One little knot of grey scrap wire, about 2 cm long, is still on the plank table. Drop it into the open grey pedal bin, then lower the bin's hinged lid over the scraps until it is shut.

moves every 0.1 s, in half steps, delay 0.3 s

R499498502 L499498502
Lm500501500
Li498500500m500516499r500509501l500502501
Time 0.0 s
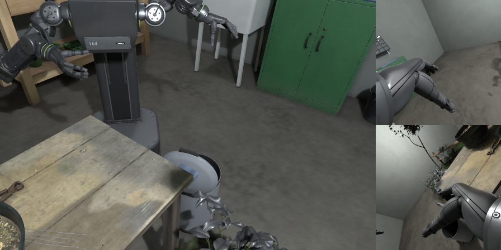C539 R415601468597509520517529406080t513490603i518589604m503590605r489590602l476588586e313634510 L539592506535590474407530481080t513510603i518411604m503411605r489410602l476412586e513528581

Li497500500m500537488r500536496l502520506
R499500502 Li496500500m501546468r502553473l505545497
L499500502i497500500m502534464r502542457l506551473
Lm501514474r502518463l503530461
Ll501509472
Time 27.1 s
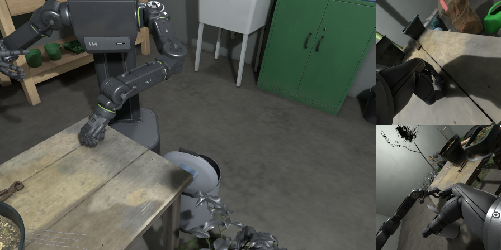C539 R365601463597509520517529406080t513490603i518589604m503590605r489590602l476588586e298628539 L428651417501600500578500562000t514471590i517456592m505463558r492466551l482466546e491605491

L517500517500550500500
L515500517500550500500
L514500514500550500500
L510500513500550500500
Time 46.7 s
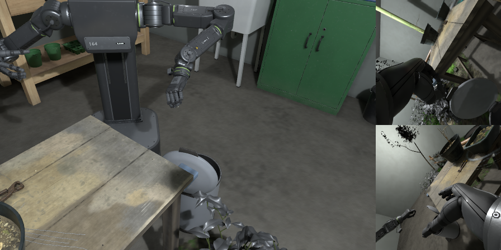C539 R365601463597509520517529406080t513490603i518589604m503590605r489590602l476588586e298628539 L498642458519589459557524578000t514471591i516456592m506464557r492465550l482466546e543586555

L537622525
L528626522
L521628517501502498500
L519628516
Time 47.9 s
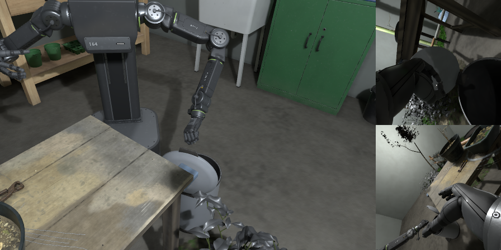C539 R365601463597509520517529406080t513490603i518589604m503590605r489590602l476588586e298628539 L515700468524586456568518571000t514471591i516456592m506462555r492465549l482466545e537617555

L510570506
L509556506
L505536504
Li500504498
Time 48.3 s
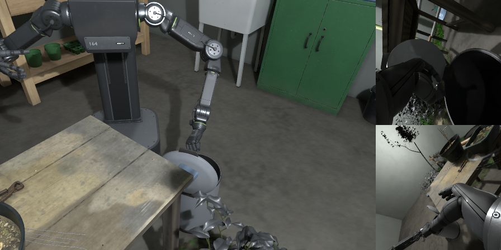C539 R365601463597509520517529406080t513490603i518589604m503590605r489590602l476588586e298628539 L518717470524586456567518572000t515471591i517456592m506462554r492465548l482465544e532625550

Lt500496498i500503498m500500501l501501501
Lm500501502r500500501
Ll500501501
Lm500500502r500501502l500500501
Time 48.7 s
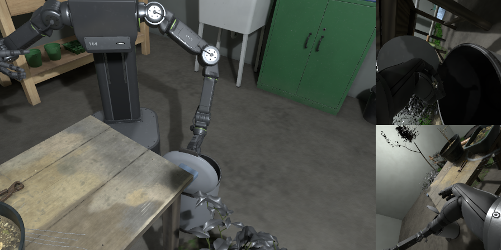C539 R365601463597509520517529406080t513490603i518589604m503590605r489590602l476588586e298628539 L519723471524586456568518572000t514471591i516456592m506462554r492465548l482465544e530627548

hold
hold
L500500500
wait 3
Lt500498499i500502499
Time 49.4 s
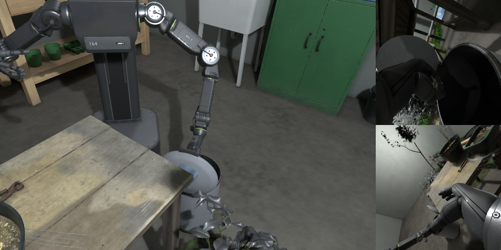C539 R365601463597509520517529406080t513490603i518589604m503590605r489590602l476588586e298628539 L519723471524586456568518572000t514471591i516456592m506463557r492466551l482466545e530627547

Lt500499500i500501500
Lt500501500i500499500
Lt500502500i500498500
Lt500503500i500497500
Lt500505500i499492500m500500501r500500501l500500501
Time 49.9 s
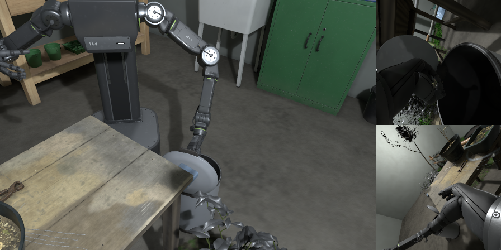C539 R365601463597509520517529406080t513490603i518589604m503590605r489590602l476588586e298628539 L519723470524586456568518572000t514471591i516456592m506463557r492466551l482466545e530628547

Lt500508501i499489500m500501503r500501502
Lt500505500m500501504r500501504l500500501
Lt500501500m500500504l500500501
Lt500499499l500500501
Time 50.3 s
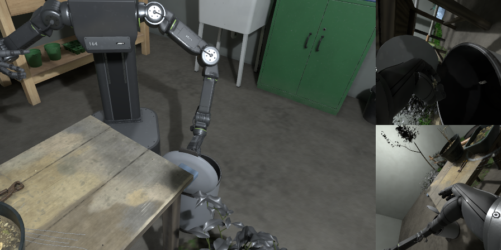C539 R365601463597509520517529406080t513490603i518589604m503590605r489590602l476588586e298628539 L519723470524586456568518572006t514475591i515450592m506463558r492466551l482466546e530628547

Ll500500501
Lr500500501l500500501
Ll501501503
hold
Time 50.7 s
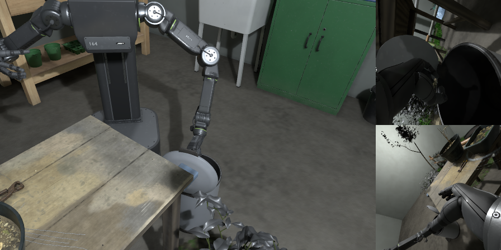C539 R365601463597509520517529406080t513490603i518589604m503590605r489590602l476588586e298628539 L519723470524586456568518572012t514478590i515443592m506463562r492467555l482466549e530628547

hold
Lt500500501i499499501l499500500
Lt501505506i499493507m499500508r500500503l499500500
Lt500516513i500482513m498493525r499499519l501503508
Lt501526512i501476511m498470539r498479541l500494531
Lt499526506i504477503m498451532r497456542l496467540
Lt498516501m500457516r499447524l493448526
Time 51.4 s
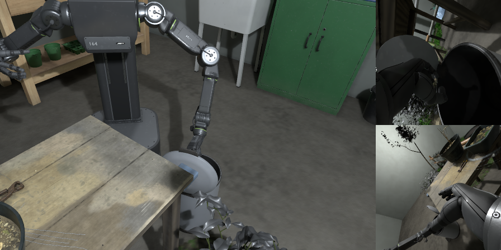C539 R365601463597509520517529406080t513490603i518589604m503590605r489590602l476588586e298628539 L519723470524586456568518572023t515484598i514434601m505463573r492468562l482468552e530628547

Lt498507499r500467505l493455504
Lm500491499r500484498l498476494
Lr500493499l501492496
L493492502499498497500t500494501i500509502m500505500r500503499l501507503
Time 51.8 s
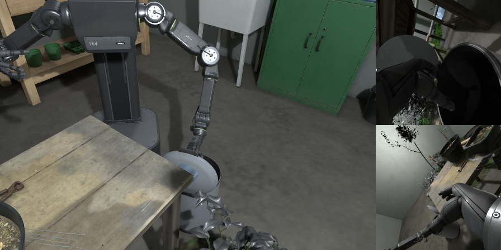C539 R365601463597509520517529406080t513490603i518589604m503590605r489590602l476588586e298628539 L519723470524586456568518572080t513509604i517411604m503414606r490417604l476421590e530628547

L487472501497494490500t500489501i500515501m500511500r500511500
L478454502495492485500t500487501i500515501m500512500r500511500l500510504e506508562
L472440500494494483500t500488500i500509500m500512500r500511500e510496557
L472438500494494483500t500496500m500505500r500504500l500503500
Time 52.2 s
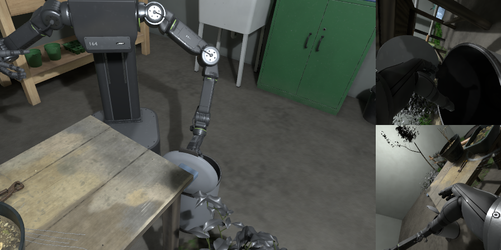C539 R365601463597509520517529406080t513490603i518589604m503590605r489590602l476588586e298628539 L518722470526586456567517572073t513504605i517420606m503417605r490417602l476421590e530628549

L470440499494494483500t500496500m500505500r500504500
L470438501494490478500t500497500i500502500m500501500r500503500
L458424498492486471500t500498500i500501500m500502500
L445408493490482464500t500498500i500502500
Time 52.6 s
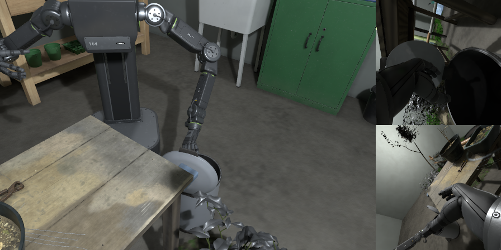C539 R365601463597509520517529406080t513490603i518589604m503590605r489590602l476588586e298628539 L514712470536581454565513575053t513494605i517429606m503427605r490426602l477427592e532626555

L434402487490480460500t499500500i500499500r500500499
L429404479489480457500i500499500
L424414468489478457500
L421424456487478456500r500500501
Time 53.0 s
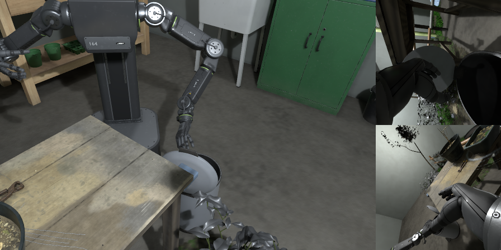C539 R365601463597509520517529406080t513490603i518589604m503590605r489590602l476588586e298628539 L506699469553571454560507580049t513492605i517430606m503429605r490429602l476427591e535621553

L416436446487478456500t501500500
L412444433487478456500e408588423
L410456424485478456500e381602430
L410466418487478456500e355612448
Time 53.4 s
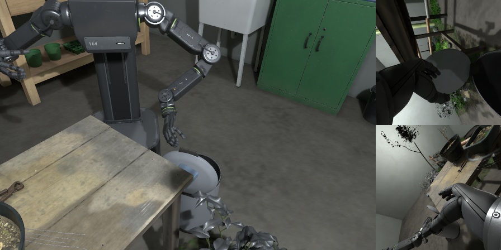C539 R365601463597509520517529406080t513490603i518589604m503590605r489590602l476588586e298628539 L495685463573553457551499586050t512492605i517429606m503429605r490429602l476427591e528629544

L415480420487480461500e346602461
L425490428490482466500e354580467
L439496442491488473500e377554474
L455500457493492480500e405536480
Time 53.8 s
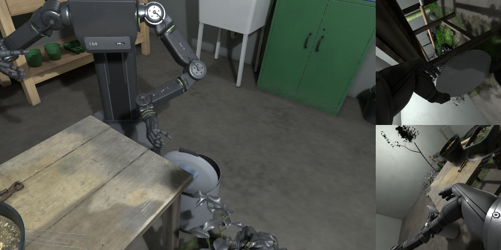C539 R365601463597509520517529406080t513490603i518589604m503590605r489590602l476588586e298628539 L481679450588531464540494592050t513492605i517429606m503429605r490429603l476427591e508645534

L474500473
L488502487
L497500497499500497500
hold
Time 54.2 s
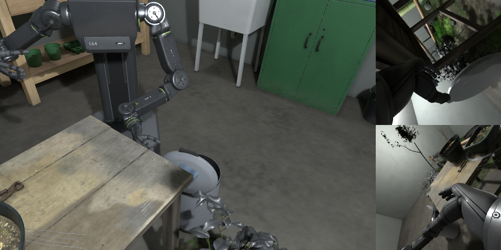C539 R365601463597509520517529406080t513490603i518589604m503590605r489590602l476588586e298628539 L473678442593518469533493594050t513492605i517429606m503429605r490429603l476427591e491652530

hold
L519514495e501504509
L541528488e500508517
L567544481497500501500e498512527
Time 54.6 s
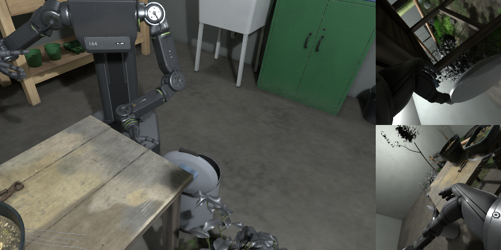C539 R365601463597509520517529406080t513490603i518589604m503590605r489590602l476588586e298628539 L472678441593517469533493594050t513492605i517429606m503429605r490429603l476427591e490653530

L582552483495500502500e505508526
L573544505483496506500
L559526531470490510500e507514542
L546508552461484513500e498522559
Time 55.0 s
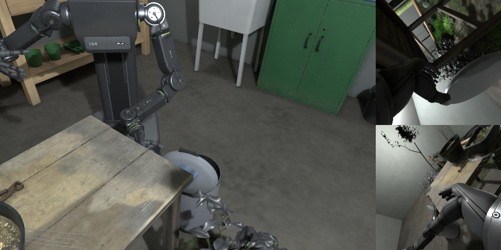C539 R365601463597509520517529406080t513490603i518589604m503590605r489590602l476588586e298628539 L481683439594517469532494594050t513492605i517429606m503429605r490429603l476427591e490654533

L542498564456482515500e488528570
L548492568455480517500e482528579
L556490571455480517500i500502500e481524581
L562492573455480517500e481520583
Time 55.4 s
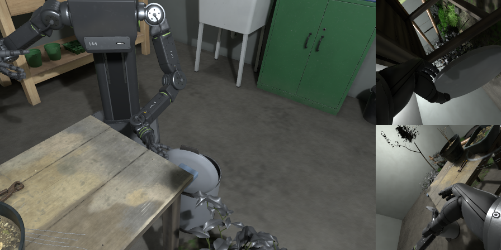C539 R365601463597509520517529406080t513490603i518589604m503590605r489590602l476588586e298628539 L489686445594518472526513596051t513492605i517428605m503429605r490429603l476427591e490657541

L565496575456480519500e478516579
L567504576456480519500i501502500e475512574
L569512576457480522500e480508567
L572522575457482522500i500501500e479506558
